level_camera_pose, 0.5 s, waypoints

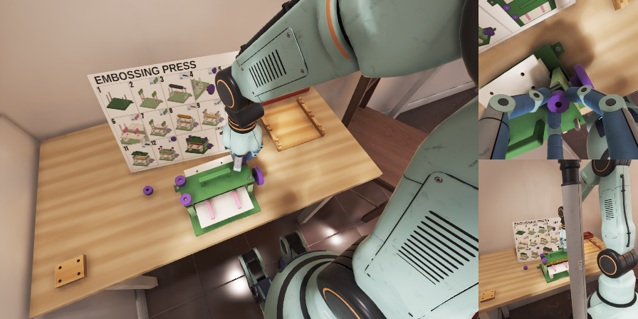R 7 513 298, 0 100 0, 77 0 -64, 22, tips 0 -19 146, 17 9 146, -18 4 146. Base. Head -22 60. Camera 642, 0 87 50, 100 0 0
R502628325500600500577500436022t500500500i500500500m500500500 B500500500 E500500

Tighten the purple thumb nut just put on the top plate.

R502627325500600500596500473037t500491500i506505500m494508500 E500499
